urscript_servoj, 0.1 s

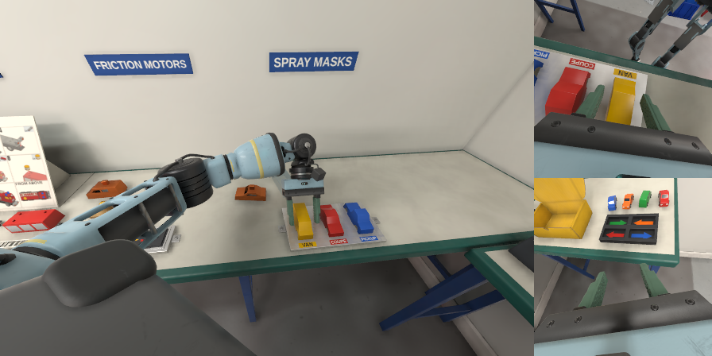R joints -7 14 92 135 -115 87 -8, 150 -633 106, 62 -42 -67, -57 -82 -1, 58. L joints 102 22 -70 65 -73 102 -100, 532 105 50, -50 -36 -79, -59 81 0, 63. Torso joints 364. Base. Head 30 40. Camera 203 42 475, 66 38 -64, 49 -87 0
servoj([-0.1142, 0.2386, 1.6083, 2.3543, -2.0054, 1.5170, -0.1452]) # right
rq_move(121) # right
servoj([1.7816, 0.3847, -1.2297, 1.1258, -1.2779, 1.7853, -1.7417]) # left
rq_move(108) # left
set_torso([0.364])
set_base([0.000, 0.000, 0.0000])
set_head([0.5172, 0.6997])

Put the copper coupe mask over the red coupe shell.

servoj([-0.1145, 0.2377, 1.6093, 2.3563, -2.0049, 1.5174, -0.1447]) # right
servoj([1.8096, 0.4450, -1.1831, 1.2114, -1.2297, 1.7702, -1.5841]) # left
set_base([0.000, 0.000, 0.0003])
set_head([0.5146, 0.6995])
